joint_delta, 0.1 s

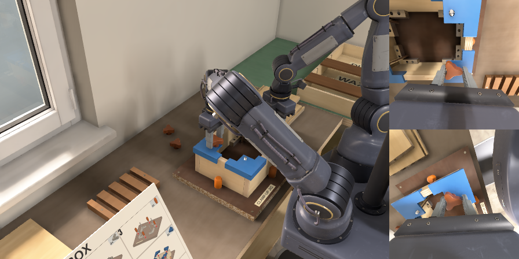R joints -47 21 -23 122 -13 48 145, 337 -92 139, 0 0 -100, -94 35 0, 39. L joints 7 39 37 98 -45 67 -135, 458 95 137, 0 0 -100, 9 100 0, 39. Torso joints 464. Base. Camera -67 907 908, 48 -64 -60, -80 -60 1

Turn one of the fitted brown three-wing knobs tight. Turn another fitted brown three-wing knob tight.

R457514449496529495704486 L535521556499465523295485
